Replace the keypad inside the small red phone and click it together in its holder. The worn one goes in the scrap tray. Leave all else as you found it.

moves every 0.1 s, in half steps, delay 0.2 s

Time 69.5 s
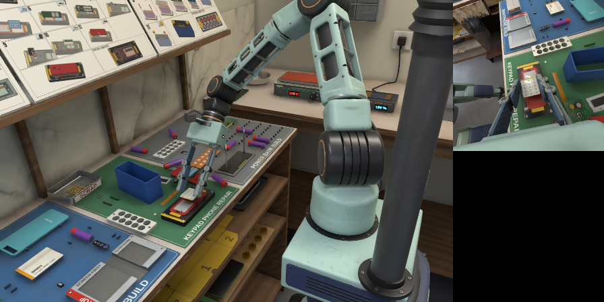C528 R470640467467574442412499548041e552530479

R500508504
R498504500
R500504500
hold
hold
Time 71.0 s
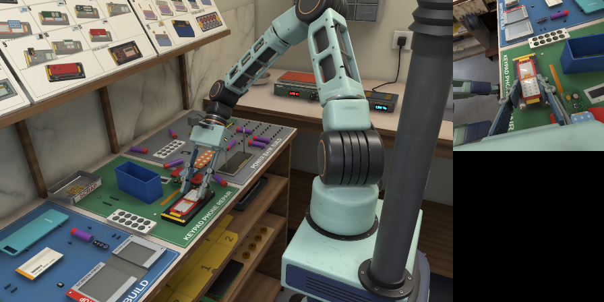C528 R471645469467575442413499548042e552533481

hold
R500500500
hold
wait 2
R500500500500500500510
R500500500500500500504
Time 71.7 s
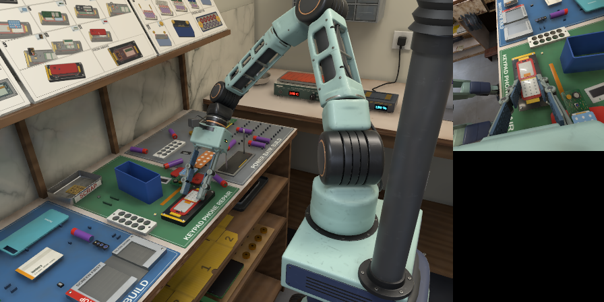C528 R471645469467575442413499549042e552533481

hold
hold
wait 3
R500496500
R498492500
R495484510
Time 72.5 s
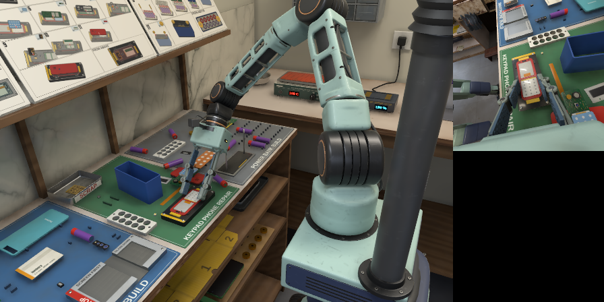C528 R471645469467575442413499549046e552533481

R492478527502500500500
R488482545515498493500
R483492560531498481500
R476498574542500475500
R475500584548500474500
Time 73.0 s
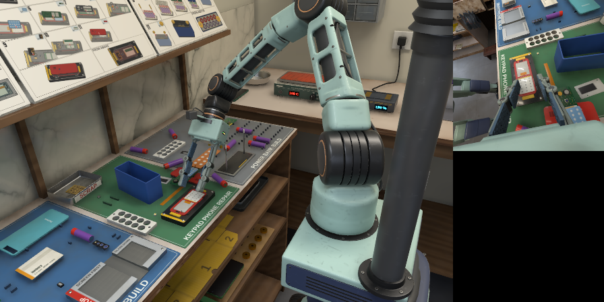C528 R469641476471580448412499548046e546528476

R476500580544500478500
R479500564535500483500
R486502547521500488500
R491506533
R496506520
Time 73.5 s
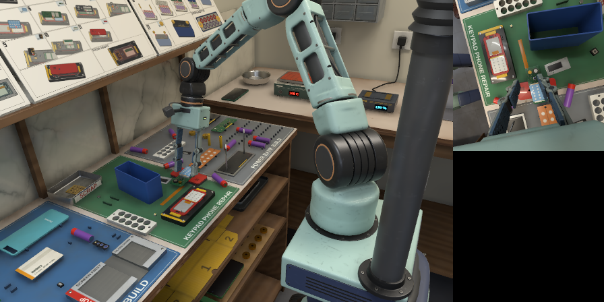C528 R463640496488597480412499548046e531525468

R498504506
R500504498
R500506500
hold
hold
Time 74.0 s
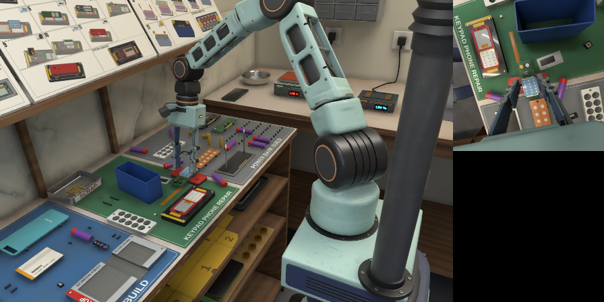C528 R462641499489598482412499548046e530526469

hold
hold
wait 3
R500508500500498500500e505504508
R500514498
R502514500
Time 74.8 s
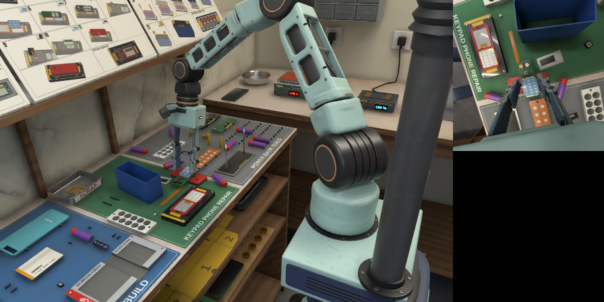C528 R462642499489598482412499547046e530527470

R500510500
hold
R500502500
hold
hold
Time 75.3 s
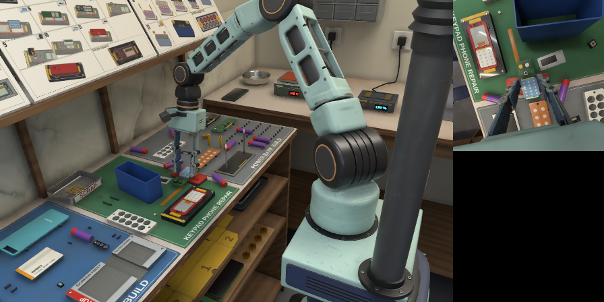C528 R462645499490598482412499547046e530528471

R500500500500500500495
hold
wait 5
R500496500
R500492498
R503488484
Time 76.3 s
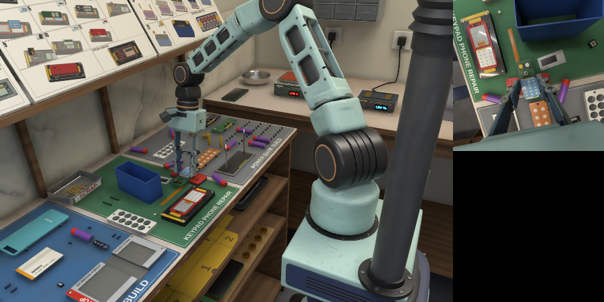C528 R462645499490598482412499547042e530527471

R509486465
R513488443
R516492424
R517496412
R519500412500502500500
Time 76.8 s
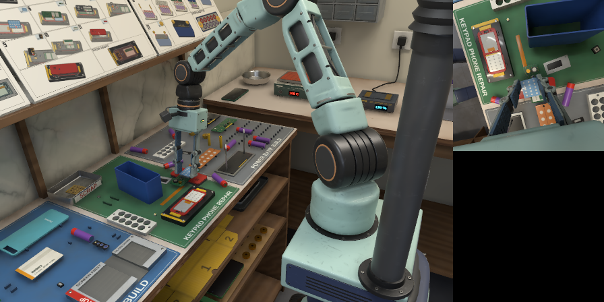C528 R464642490489598482412499547042e532521464

R518502420
R517502432
R512504451e507490481
R508506469e504496494
R503506486
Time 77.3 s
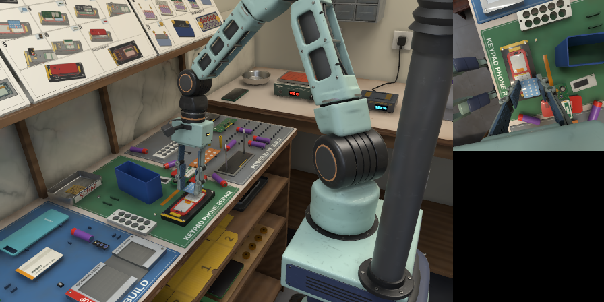C528 R468642468489598483412498548042e535514453

R500504496
R500504500
R500504502
hold
hold
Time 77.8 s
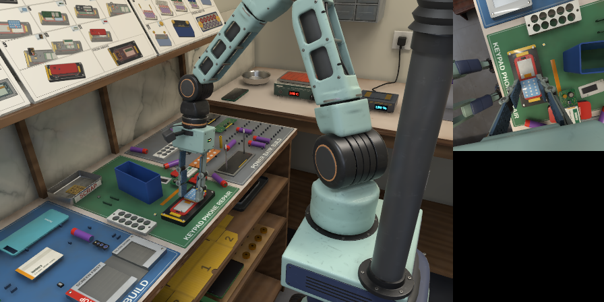C528 R469643465489598482412499548042e535514453

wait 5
R498506500
R498510502
hold
hold
R500502500500500500504
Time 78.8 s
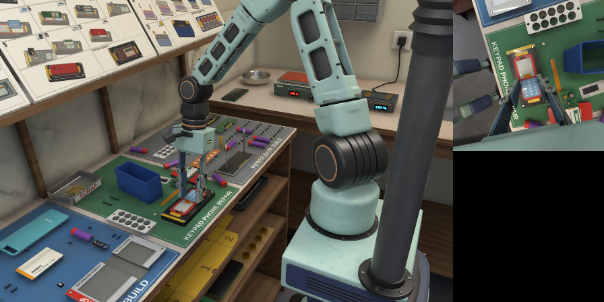C528 R469645466489598482412499548042e534514454

hold
hold
hold
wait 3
R500496500
R498488502
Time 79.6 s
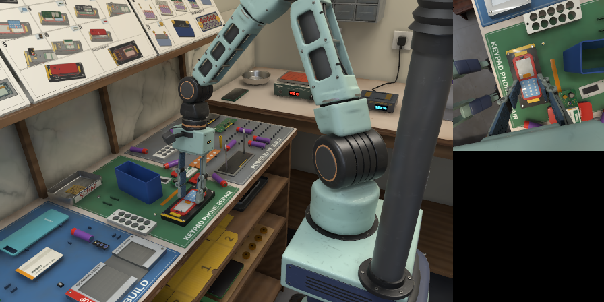C528 R469645466489598482412499548046e534514454

R491480515
R483478534502500498503
R473484558511500493500
R462494575521500488500
R460500577525500488500
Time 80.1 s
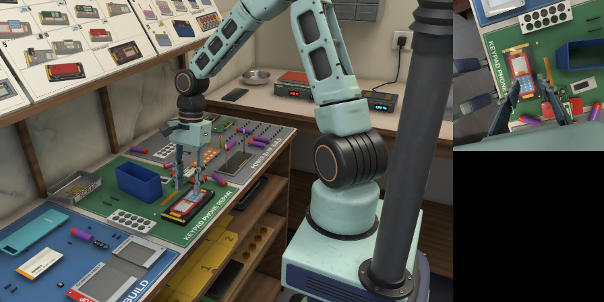C528 R465640473491599485412499548046e532515454

R465504569523500488500e457524510
R476506550513500493500
R485508533
R491506517
R496504504
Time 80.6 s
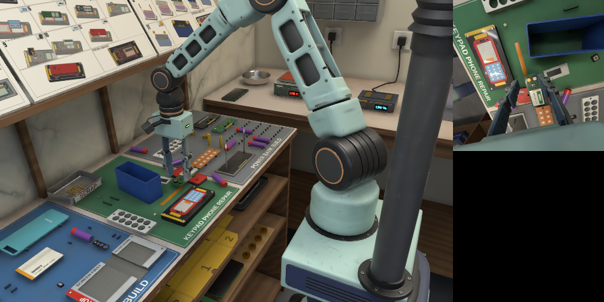C528 R457641489500600500412500548049e522521458

R500506500
R500506500502500500500
hold
R500500498
hold
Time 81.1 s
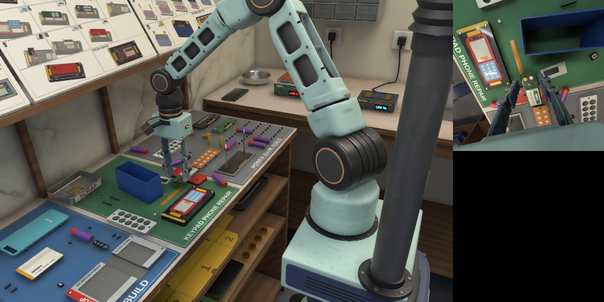C528 R457642490500600501412499548049e522521458

hold
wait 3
R500512500
R498524500
R498526500
R500518502
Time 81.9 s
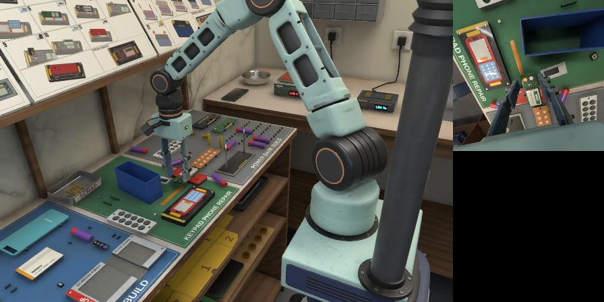C528 R457644490500600501412499548049e521522459

hold
R500502500
hold
hold
R500500500500500500494
hold
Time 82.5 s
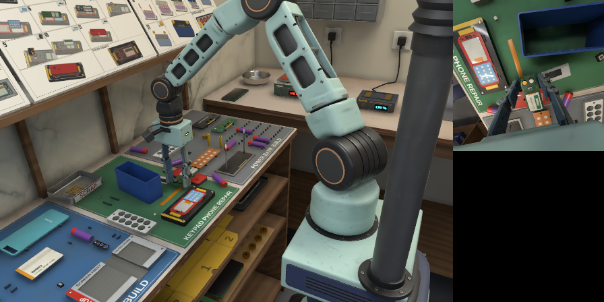C528 R457647490500600501412499548049e520523460

hold
hold
R500500500500500500490
R500500500500500500490
R500500500500500500490
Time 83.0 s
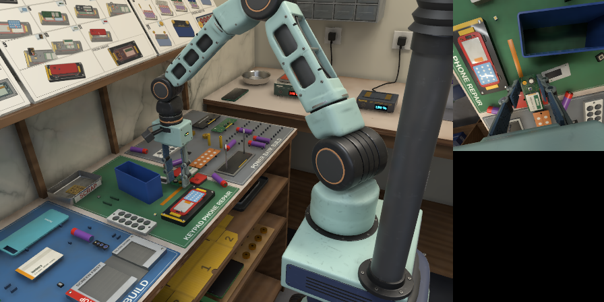C528 R457647490500600501412499548043e520523460

hold
hold
hold
R500498500
R500488500
R500476498
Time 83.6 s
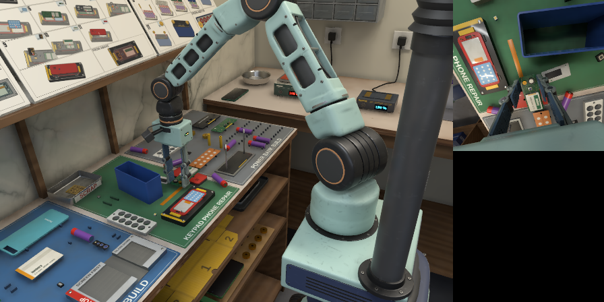C528 R457647490500600501412499548042e520523460

R503472486
R506474471
R508480453
R509488441
R511496435
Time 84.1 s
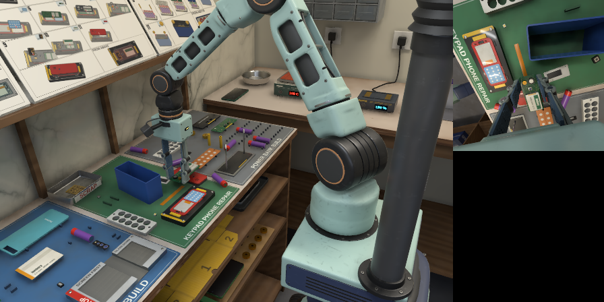C528 R458641484499600501412499548042e523518454

R513498435
R513498433
R511500435
R511502437e508486477
R511502441
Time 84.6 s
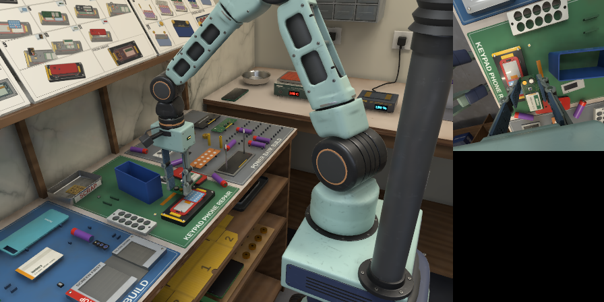C528 R461640466499600501412499548042e525513444

R508502455
R506504469
R503504484
R502504496
R500504500
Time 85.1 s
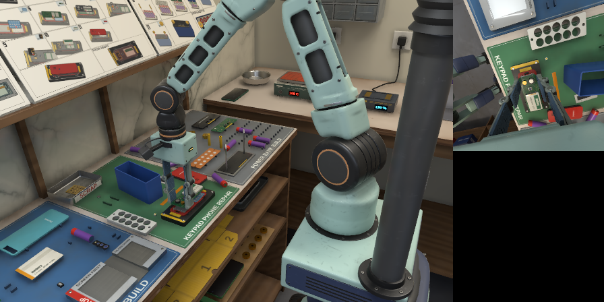C528 R463641455499600501412499548042e526511440

R500504500
R500502500
hold
hold
hold
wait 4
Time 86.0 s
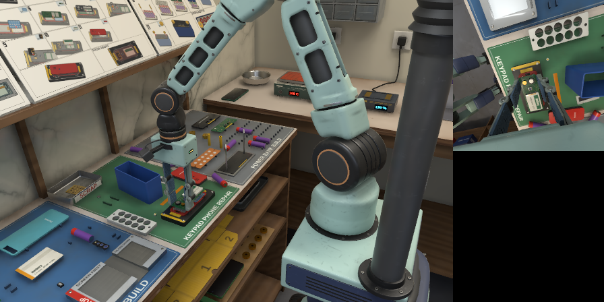C528 R463642455499600501412499548042e525511441

hold
R498502500
R496506500
hold
R500504500
R500504500
R500506500
hold
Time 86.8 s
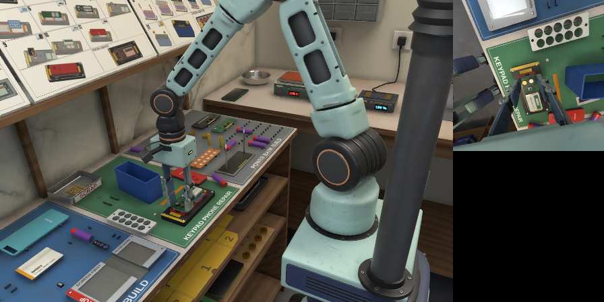C528 R462643455499600501412499548042e524512441

hold
R500502502
R500502502
R500504502
R500504502500502500510
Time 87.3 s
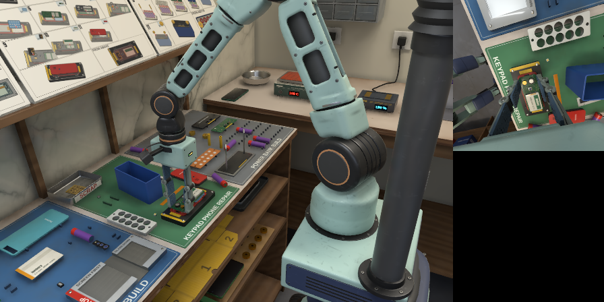C528 R462644455499600500412499548042e524512442

R500502502500502500505
hold
hold
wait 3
R500496498
R500492500
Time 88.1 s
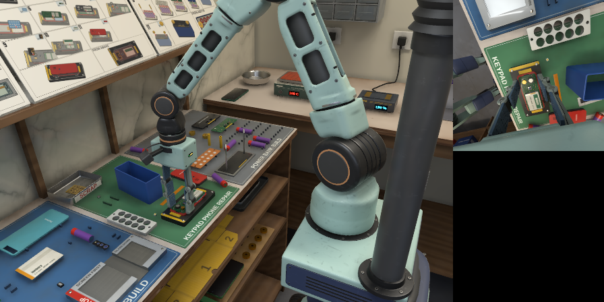C528 R462644455499600500413499549047e523512442

R502492504
R505494508500500500488
R507496511
R507498513
R507500509
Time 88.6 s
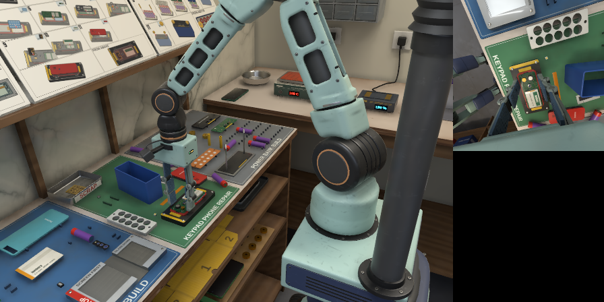C528 R463643456499600500413499549039e525512442

R502504506
R500506502
R500506500
R500508500
R500510502
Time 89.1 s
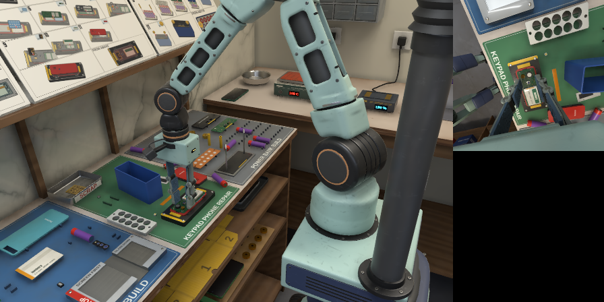C528 R464644458499600500413499549035e525512442

R502516502
R502518502
R502518502
hold
R500512502
R500506502
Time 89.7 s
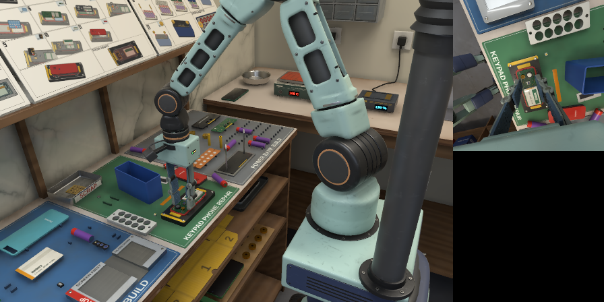C528 R464644458499600501413499549036e524512443

R500500502
R500492500500500500521
R500488500
R500486500
R500488500
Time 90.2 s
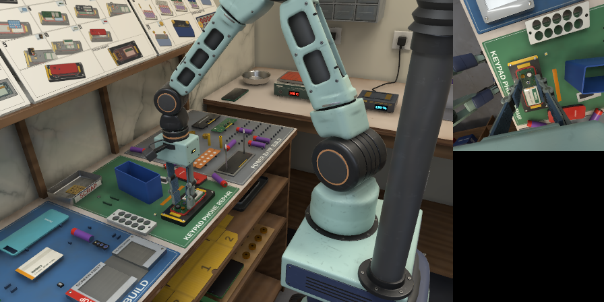C528 R464643458500600500413499549042e525512442

R500492500
R500496500
R500498500
R500498500
hold
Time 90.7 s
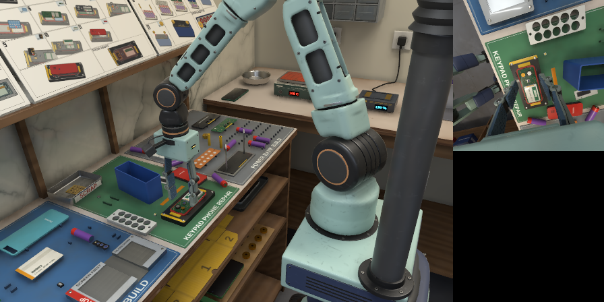C528 R464641458500600501413499549056e526511441

hold
hold
R505496512500496500500
R508492523500490500500
R510492529500472502500
R511496531500450500500e518504523
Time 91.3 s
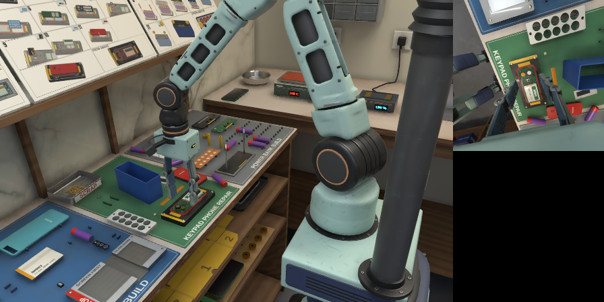C528 R465640460500600501411499546056e528511441

R513500539500438500500e519506531
R516500549500432500500e519508533
R515500555500432500500e517510537
R509502559502432500500e515514541
R501500566502430500500
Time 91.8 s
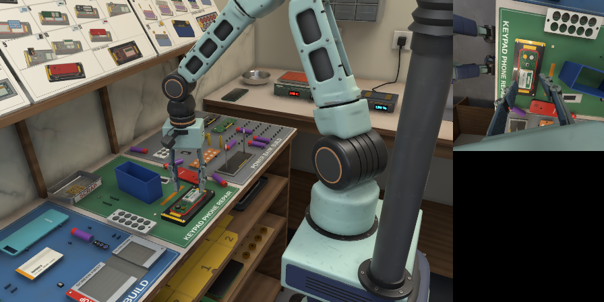C528 R469639471499600500400499497056e532512449

R497500566500430500500
R493502567500432500500
R491502563500434500500
R488504551502440502500
R491506541502452502500
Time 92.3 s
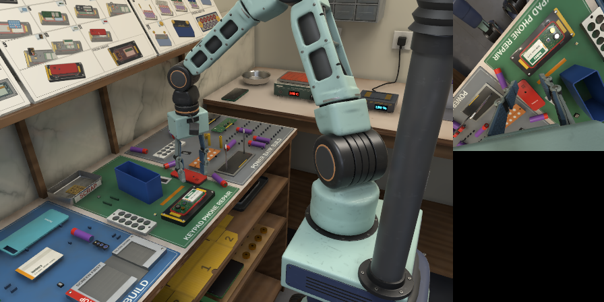C528 R468639488500600500423500437056e535519462

R494512531502472500500
R496518524
R497514514
R498506504
R500504498
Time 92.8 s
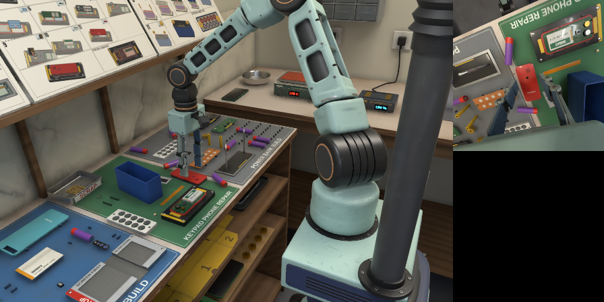C528 R467642498500600501444500417056e534524469

R500504498
hold
hold
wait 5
R500516500
R500528502e497516518
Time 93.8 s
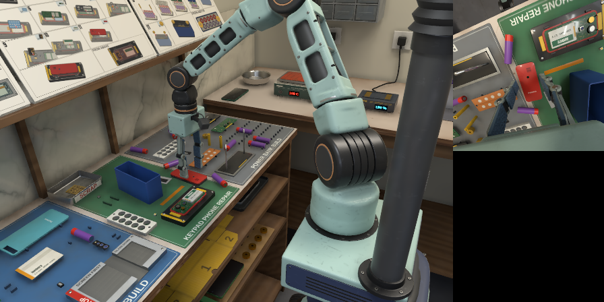C528 R467643498500600501444500417056e534524469

R500528502500498500500e497516518
R500520500e497508508
hold
hold
hold
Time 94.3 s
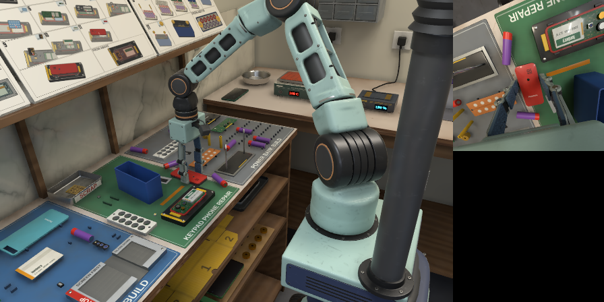C528 R466649498499600501445500417056e533527472

hold
R500500500498500500494
hold
R500502500500500500500
hold
R500500500500500500490
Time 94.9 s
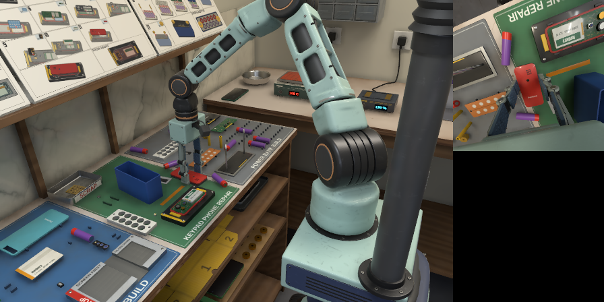C528 R466649498499600500445500417050e533527472

hold
hold
hold
hold
hold
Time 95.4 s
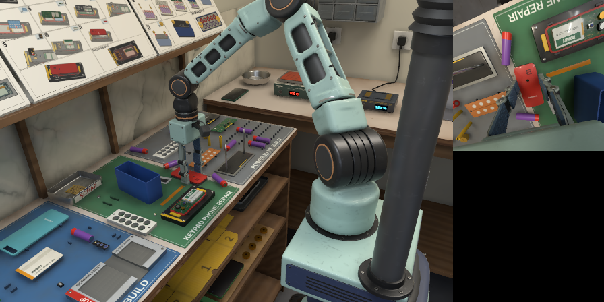C528 R466649498499600500445500417050e533527472

R500494500
R500484500
R500480500500508500500
R500486500500524500500
R500492500500540500500
R500492500500552500500
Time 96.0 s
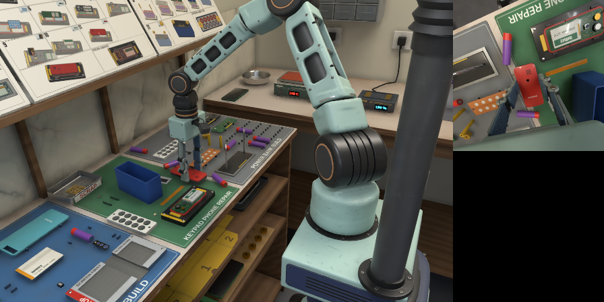C528 R467646498499600500441500420050e534525470

R500490500500560500500
R500490500500564500500
R500490500500564500500
R500490500500564498500e493492487
R500492502498564498500
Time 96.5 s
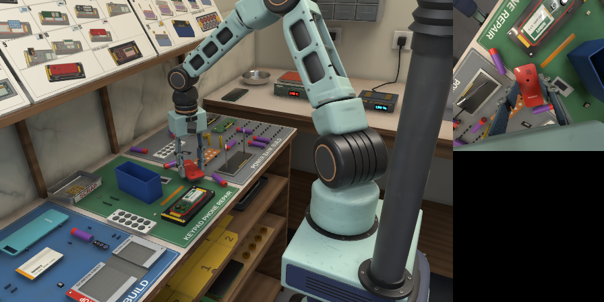C528 R467643498499600501408499462050e530522464

R500492500498564500500
R500490500500564500500
R500490500500560500500
R500492500500554500500
R500494500500544500500
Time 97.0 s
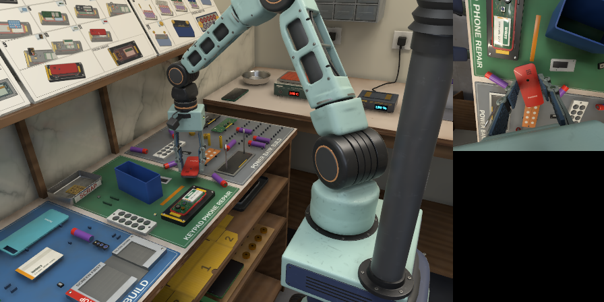C528 R466641498499600500402499521050e528520460

R499496490500528500500
R500500472500512500500
R500500448
R498500426498500500500
R499500414
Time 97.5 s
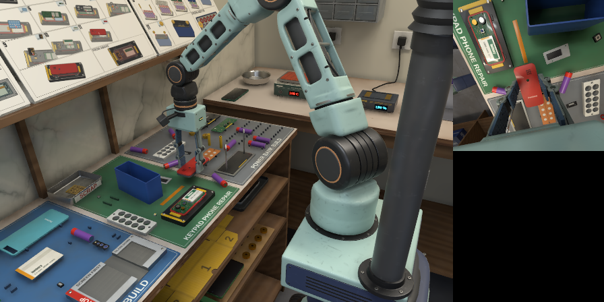C528 R466640494499600501412499548050e527517455

R498500406496500500500e507482465
R499500408e508484469
R499502416
R498502428496500500500
R498500448
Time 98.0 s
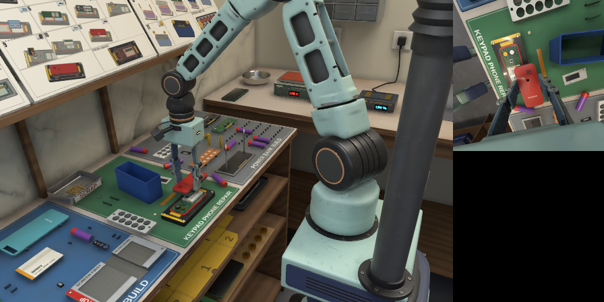C528 R466640470498600499413499548050e528512445

R500500470500500498500
R499502486509500493500
R500502494513500491500
R498502496515500493500
R498502500512500495500
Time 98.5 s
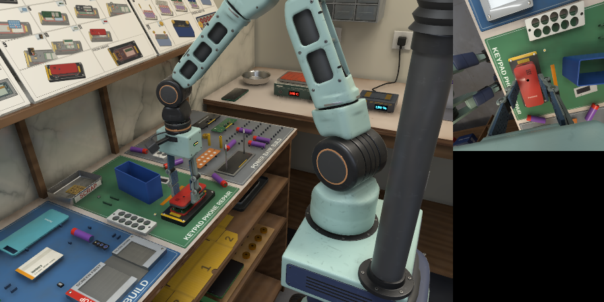C528 R465640460501600502412500548050e526511440

R500500498508500495500
R500500500504500498500
hold
hold
hold
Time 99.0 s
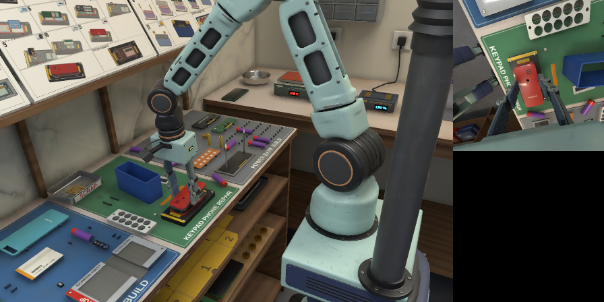C528 R465640459505599510412499548050e524511437

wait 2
R500502500
R500506500500502500500
R500506498
R500504500
R500502500
R500502500
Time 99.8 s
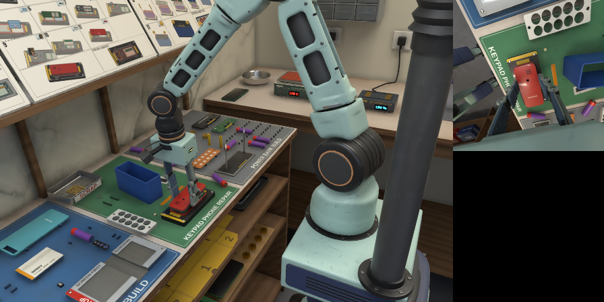C528 R465642459505599510413499549050e523511438

R500502502
R500502502
R500502502
hold
R498504502
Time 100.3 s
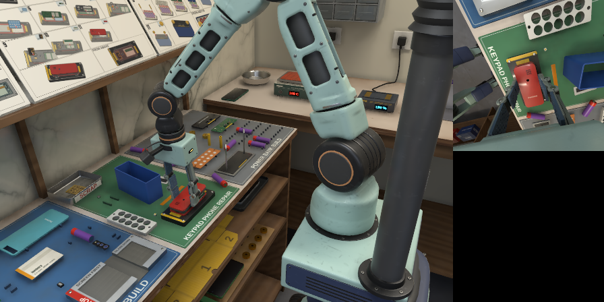C528 R465642459505599510413499549050e523511438

R498506502500500500500
hold
hold
R498502500
R498498500
R500498500
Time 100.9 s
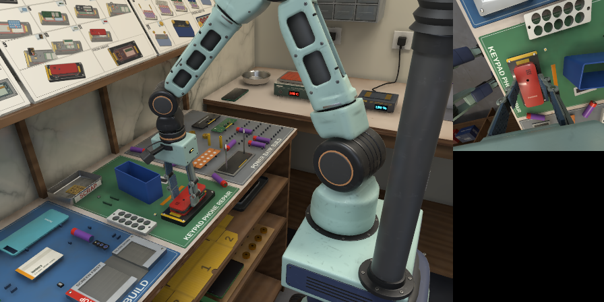C528 R465642459504599509413499549050e523511438

R500500498
hold
hold
hold
hold
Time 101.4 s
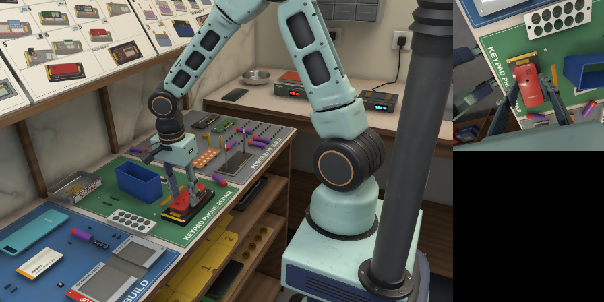C528 R465642459505599510413499549050e523511438

R500502500
R500502502
R500504502
R498504502
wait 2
R498502502498502502500
R500502502496502504500
